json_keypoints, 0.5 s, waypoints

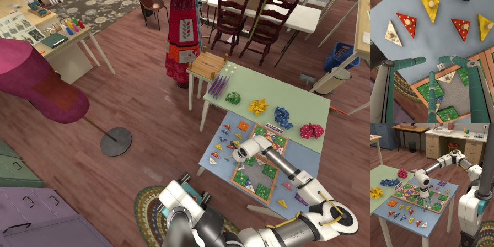R 453 -61 63, 1 0 -100, 67 -75 0, 37, tips 0 -25 199, 21 12 199, -22 12 199. Base. Camera 89 36 1035, 33 32 -89, 68 -73 -1
{"arm": {"points": [452.3, -61.7, 183.2, 433.9, -40.2, 63.1, 472.0, -82.7, 63.3], "thumb": [0.0, -25.1, 199.0], "index": [21.4, 12.2, 199.0], "middle": [-21.8, 12.3, 199.2]}, "base": [0.0, 0.0, 0.000]}

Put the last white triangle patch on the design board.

{"arm": {"points": [373.8, 27.3, 172.0, 355.3, 48.5, 52.0, 392.6, 5.8, 52.1], "index": [21.5, 12.4, 198.9], "middle": [-21.4, 12.3, 199.1]}}
